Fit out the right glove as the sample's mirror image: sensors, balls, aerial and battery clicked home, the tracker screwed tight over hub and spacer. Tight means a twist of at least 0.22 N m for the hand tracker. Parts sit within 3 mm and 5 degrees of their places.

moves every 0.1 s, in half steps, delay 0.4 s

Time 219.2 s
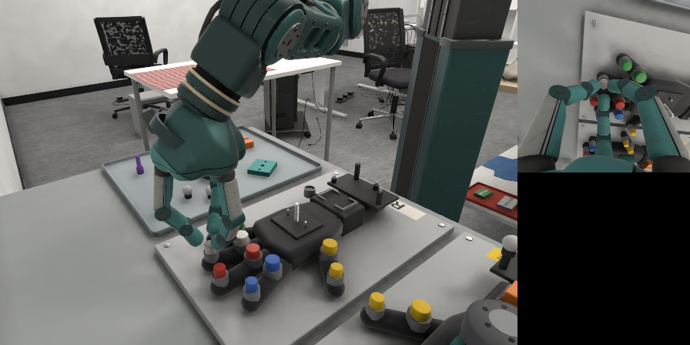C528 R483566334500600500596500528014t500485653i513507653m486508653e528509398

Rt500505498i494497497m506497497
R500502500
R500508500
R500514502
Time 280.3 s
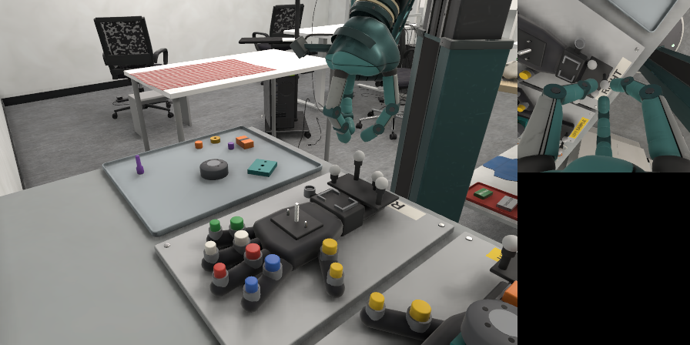C528 R532550376500600500582500558022t500481652i517510652m484509652e554535436

R401514530500518502500m499500501
R401516530500518502500
R403518529500520502500
R403518529500520502500
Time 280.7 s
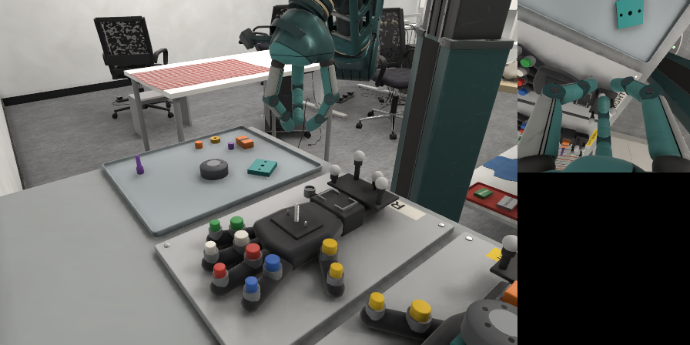C528 R511549382501600500588500548022t500480652i517510652m484509652e547535436

R403520531500520502500
R403520529500518502500
R403522529500518500500
R403524529500518500500
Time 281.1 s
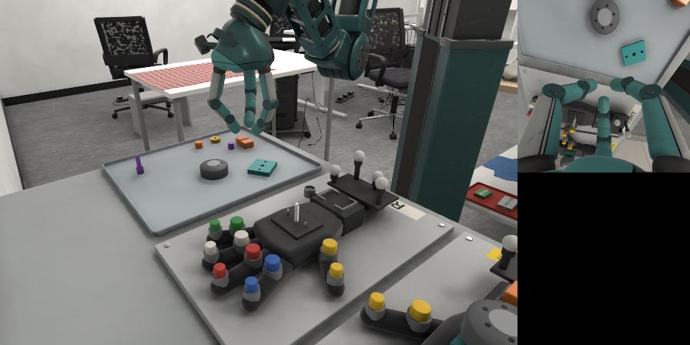C528 R490552389501600500594500535023t500480652i517510652m483510653e540534436

R405524529500518502500
R405524529500516502500
R408526527500516502500
R412526525500514502500
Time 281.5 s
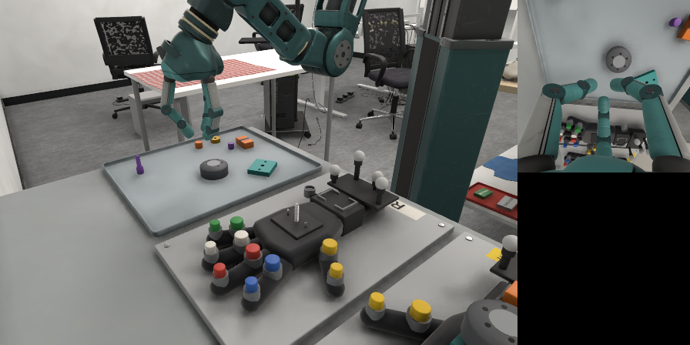C528 R469557395501600500598499521023t500480652i517510652m483510653e531531435

R426524522500510502500
R449518516500508502500
R473510506
R492502501
